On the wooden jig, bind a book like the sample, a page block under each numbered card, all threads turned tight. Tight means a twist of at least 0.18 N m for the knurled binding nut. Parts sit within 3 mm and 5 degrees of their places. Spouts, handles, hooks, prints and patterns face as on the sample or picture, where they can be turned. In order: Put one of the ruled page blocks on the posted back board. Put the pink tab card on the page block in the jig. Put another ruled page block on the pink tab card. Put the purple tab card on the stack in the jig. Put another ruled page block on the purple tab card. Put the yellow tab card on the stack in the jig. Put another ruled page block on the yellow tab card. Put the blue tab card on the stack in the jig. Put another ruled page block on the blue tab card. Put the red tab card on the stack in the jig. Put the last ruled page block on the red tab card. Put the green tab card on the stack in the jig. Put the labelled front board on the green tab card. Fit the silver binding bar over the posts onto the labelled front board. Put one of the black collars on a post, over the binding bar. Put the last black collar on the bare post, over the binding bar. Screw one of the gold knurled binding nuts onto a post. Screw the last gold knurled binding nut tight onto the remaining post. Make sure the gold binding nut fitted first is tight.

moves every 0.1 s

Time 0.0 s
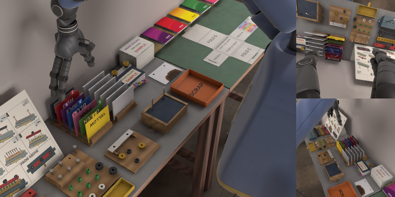C542 R439726525500600500454500411152t500408677i515590678m485590678e521618597

R501499498
B499503497
B495511490
R500499498 B490522481
B486532471
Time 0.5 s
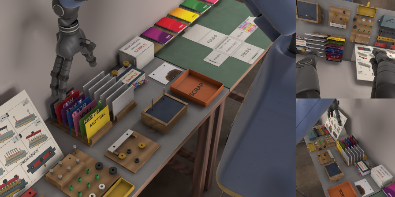C542 R440726525500600500450500413152t500408677i515590678m485590678e523618594

B482542463
B479551455
B476557450
B475561445
B474563444
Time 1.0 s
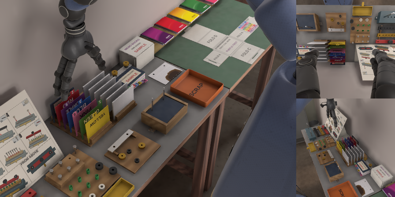C542 R445726523500600500436500423152t500408677i515590678m485590678e538619578

B474564444
B475561447
B477556450
B479549456
B482541463
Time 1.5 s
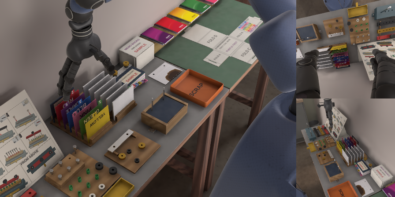C542 R450726520500600500423500436152t500408677i515590678m485590678e553619558

B486532472
B491521482
B496510491
hold
hold
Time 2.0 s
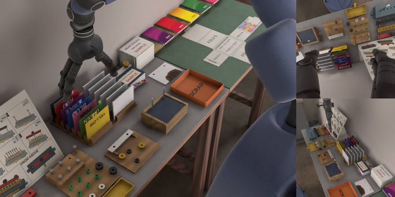C542 R451726519500600500421500439152t500408677i515590678m485590678e556619550

hold
hold
hold
hold
hold
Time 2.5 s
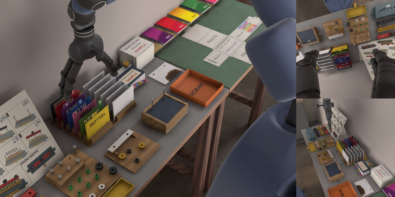C542 R452726519500600500421500439152t500408677i515590678m485590678e556619550

hold
R502499503500496500500t500507500i500493500m500493500
R504499509500491500500t500512500i500488500m500488500
R507499520500482500500t500511500i500489500m500489500
R511499531500473500500t500509499i500490499m500490499
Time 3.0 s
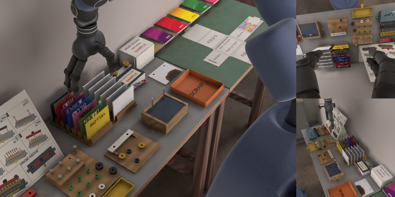C542 R454726526500600500433500426135t500420677i515578679m485578679e559618551

R514500539500465500500t500507499i500489499m500489499e519491504
R515503543500460500500t500506500i500489500m500489500e519489502
R515508543501456500500t500506500i500488500m500488500e517487498
R515514543501454501500t500507500i500488500m500488500e514490498
R515520543501454500500t500508500i500488500m500488500e511495501
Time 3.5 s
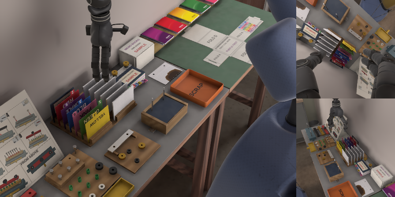C542 R461731548500600500503500400106t500431677i515559678m485559678e569612552

R515526544500454500500t500508500i500488500m500488500e507501506
R516531545500454500500t500509500i500488500m500488500e504505508
R516536544501457501500t500509500i500488500m500488500e502509509
R515538542501462501500t500510500i500488500m500488500e500514512
R512539532501470501500t500510500i500488500m500488500e500527525
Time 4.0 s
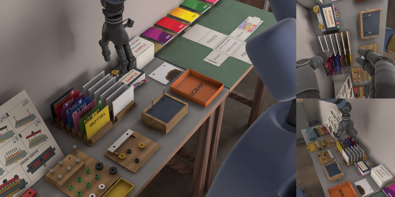C542 R469749572500600499571499429074t500445677i515541678m485541678e571614556

R508538522501479500500t500510500i500488500m500488500e502540536
R505535511501489500500t500512500i500488500m500488500e502543535
R502530504501496500500t500512500i500488500m500488500e500537527
R500519499t500512500i500488500m500488500e499528519
R500511497t500512500i500488500m500488500e499520513
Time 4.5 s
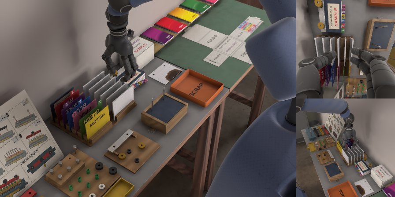C542 R470765577500600500580500441038t500463677i515523678m485523678e572631570

R500504497t500512500i500495500m500495500
R500500498500500500500t500513500i500495500m500495500
Rt500513500
Rt500503499i500496499m500496499
Rt500510496i500490497m500490497
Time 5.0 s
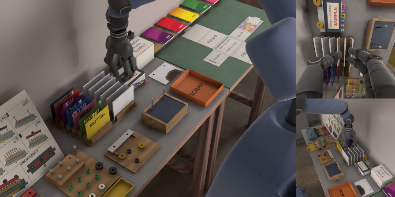C542 R471765577500600500580500441015t500478676i515516678m485516678e572634571

Rt500503499i500498499m500498499
R499498498t500510497i500495498m500495498
Rt500498502i500505502m500505502
Rt500499501i500501501m500501501
R500498498t500496503i500504502m500504502
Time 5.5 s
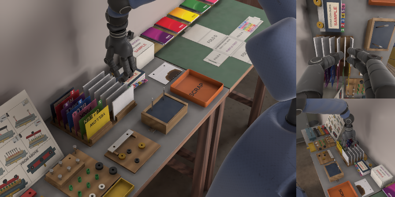C542 R470765576500600500580500441010t500482676i515515678m485515678e572633571

Rt500499501
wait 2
Ri500501500m500501500
Re498502502
Re497501503
R500500498e496499504
Re496499504
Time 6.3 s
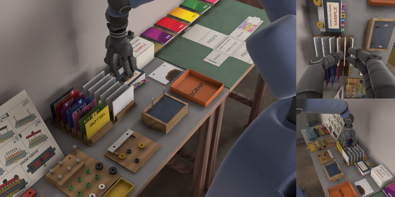C542 R471765576500600500580500441012t500482677i515516678m485516678e572632572

Re496498504
Re496498504
Re495496505
Re495496505
Re494496505
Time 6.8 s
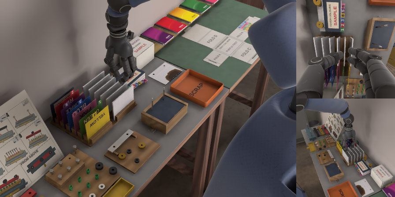C542 R470765576500600500580500441012t500482677i515516678m485516678e570629574

Re494496505
Re494495506
Re494495506
Re494495506
Re493494505
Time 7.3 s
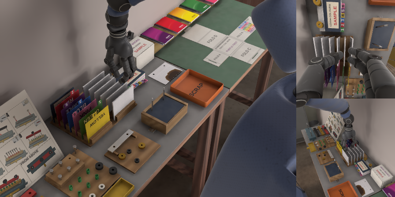C542 R470765576500600500580500441012t500482677i515516678m485516678e568625576

Re493494505
Re493495505
Re494495505
Re494495504
Re494496504
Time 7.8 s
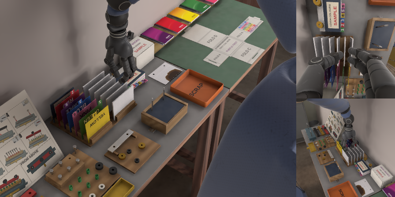C542 R470766576500600500580500441012t500482677i515516678m485516678e565621578

Re494496504
Re494495504
Re493496504
Re493495503
Re494496503
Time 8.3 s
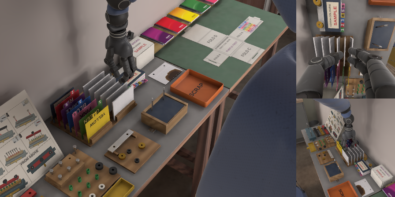C542 R470766576500600500580500441012t500482677i515516678m485516678e562617579

Re494496503
Re494496503
Re494496503
Re495498502
R500498498e496499501
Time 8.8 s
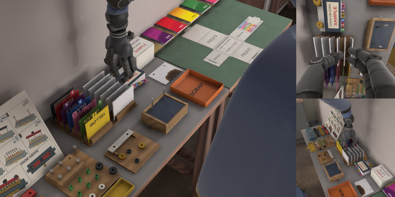C542 R470765577500600500580500440012t500482677i515516678m485516678e559613580

Re497500501
R500497499e498499501
Re498500501
hold
Re498502501
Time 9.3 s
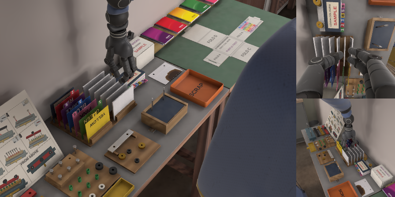C542 R470765576500600500580500441012t500482677i515516678m485516678e558612581

hold
hold
hold
hold
R501501495e501507502
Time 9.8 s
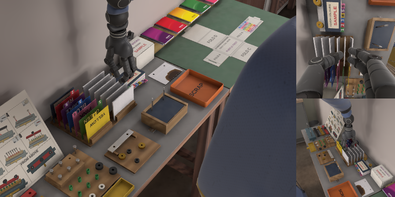C542 R470765576500600500580500441012t500482677i515516678m485516678e558612581

R503505490e503515505
R505513484e506529510
R505519480500499500500e508540513
R504526482e503538509
R502529487
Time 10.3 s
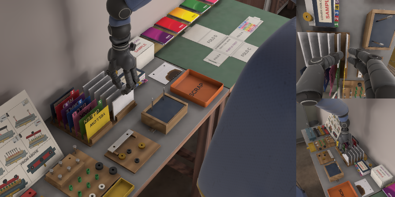C542 R473775569500600500581500441012t500482677i515516678m485517678e561625585

R501527493501499500500
R500523496t500504500i500495500m500495500
R499516498t500505500
R500510499t500505500i500494500m500494500
R500504500t500505500i500494500m500494500
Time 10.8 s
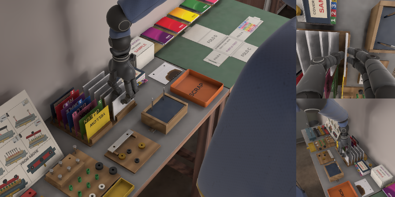C542 R473785568500600500581500442002t500487677i515512679m485512679e558633585

Rt500500499i500499499m500499499
Rt500510495i500492496m500492496
Rt500521489i500484492m500484492
Rt500528485i500478489m500478489
Rt500526485
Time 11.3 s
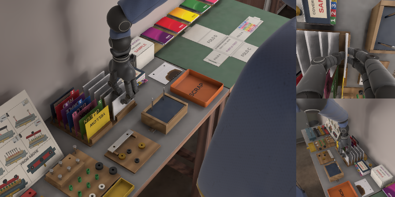C542 R473785568500600500581500442000t500489675i515510678m485510678e558634585

R500497498
R500492498t500525486m500478489
R500485499
R499472499
R499460499e507474500
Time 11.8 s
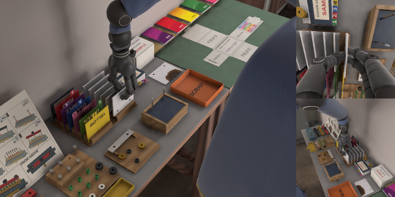C542 R473778568500600500581500442000t500490675i515510678m485510678e560630585

R499450499499500500500e510468500
R501447499498502501500e516469502
R504455498495507503500e527480508
R507466499492513505500e538492514
R513481498488519508500e552504520
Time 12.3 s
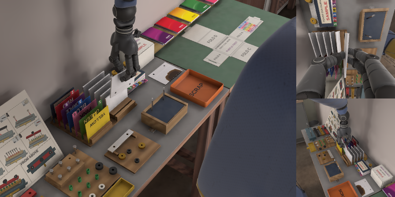C542 R474756568493600493573500432000t500490675i515510678m485510678e572616588

R518491497485523510500e564517524
R522497496484526512500e574531525
R522499495483526512500e578538522
R523500494483526512500
R523501494483526512500
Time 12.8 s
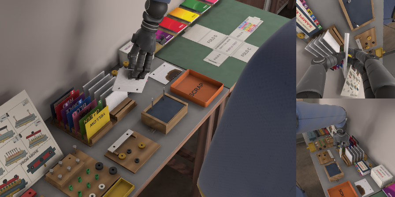C542 R485755566466591474537488408000t500490675i515510678m485510678e609629600

R523501493483527513500
R524502493483528513500e582544499
R525502493482529514500e583546493
R526502493481530515500e583547486
R528503492480531515500e582547480
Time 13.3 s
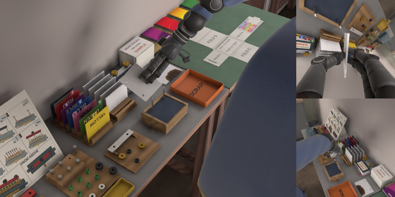C542 R497755563434570474494461408000t500490675i515510678m485510678e650651599

R527501491480532516500e576542476
R528503490479533516500e569540473
R527502490480533516500
R525502491481532515500
R524504491481530514500
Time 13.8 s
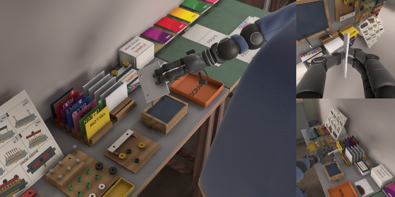C542 R510755560411545499464428441000t500490675i515510678m485510678e681669587

R522506491482529514500
R521508491484528514500e515537483
R518510492484527513500
R514512493485527512500
R511514493485527512500
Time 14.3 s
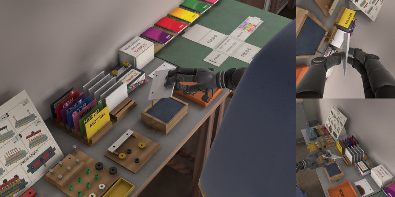C542 R519759558410531531463408484000t500490675i515510678m485510678e687688579

R508517493485526512500
R504519494486526512500e471565484
R502520495489521509500
R500518496492515506500
R500514497496509503500
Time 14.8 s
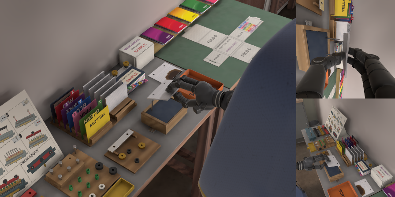C542 R521768557420527554478404515000t500490675i515510678m485510678e676715572

R500509497
R500504498
R500502498500501500500
hold
hold
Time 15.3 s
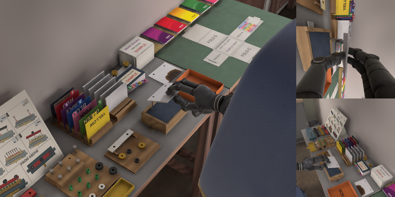C542 R521770557421527556478404516000t500490675i515510678m485510678e674719570

hold
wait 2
R499500500501500502500
R497502502502500503500
R497504502502500503500
R498504502502500502500
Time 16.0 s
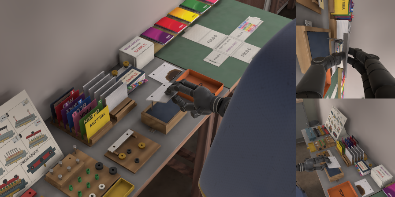C542 R520772558420523556482403514000t500490675i515510678m485510678e673721569

R499506500
R499506499
R500507498
R501507499
R500504499t500524487i500477489
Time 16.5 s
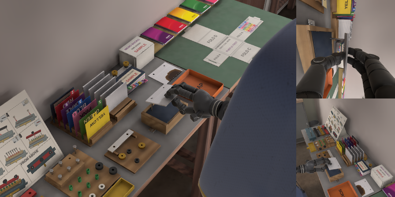C542 R520776559420522556482402513000t500490675i515510678m485510678e673723568

R500501499
hold
hold
R499500498e499496503
R499504499499500499500
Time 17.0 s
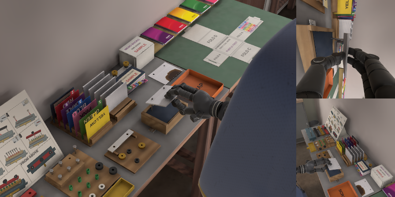C542 R520776559420522556482402513000t500489675i515510678m485510678e672723568

R499510499498500498500
R500515499497500497500
R499517499497500496500
R499516499498500496500t500519491i500483492m500483492
R499512499498500497500t500506498i500494498m500494498
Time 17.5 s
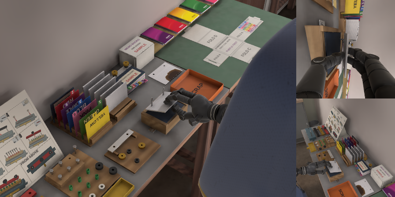C542 R520785559422529555477404517000t500489675i515510678m485510678e671723569

R499507499498500498500t500499500i500501500m500501500e499495505
Rt500498500i500502500m500502500
R499500499t500497499i500503499m500503499
Ri500503500m500503500
hold
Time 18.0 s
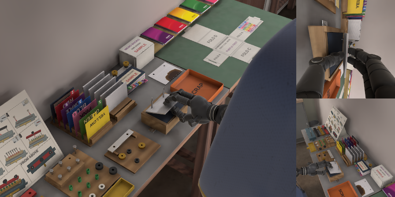C542 R519786559422531555476405519006t500486675i515514678m485514678e670722569

Rt500498500
R502499497
R505500494
R510501491
R515501488
